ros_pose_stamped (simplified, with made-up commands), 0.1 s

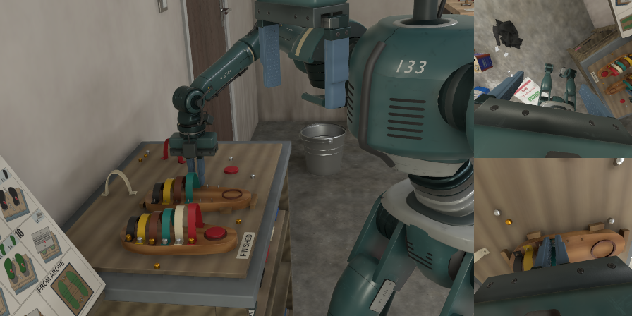R 250 -497 50, 0 0 -100, -76 65 0, 10. L 389 148 443, 0 0 -100, 0 -100 0, 110. Base. Camera 745 638 605, -44 -81 -38, -86 50 -7
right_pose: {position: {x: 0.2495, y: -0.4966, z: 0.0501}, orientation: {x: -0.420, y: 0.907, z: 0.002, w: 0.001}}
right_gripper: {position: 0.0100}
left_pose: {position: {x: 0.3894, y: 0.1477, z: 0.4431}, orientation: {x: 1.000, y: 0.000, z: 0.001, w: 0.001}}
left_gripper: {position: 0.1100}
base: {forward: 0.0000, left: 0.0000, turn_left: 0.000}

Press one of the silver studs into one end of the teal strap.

right_pose: {position: {x: 0.2496, y: -0.4965, z: 0.0481}, orientation: {x: -0.421, y: 0.907, z: 0.002, w: 0.000}}
right_gripper: {position: 0.0003}
left_pose: {position: {x: 0.3904, y: 0.1465, z: 0.4433}, orientation: {x: 1.000, y: 0.000, z: 0.000, w: 0.000}}
base: {forward: -0.0001, left: 0.0001, turn_left: 0.000}
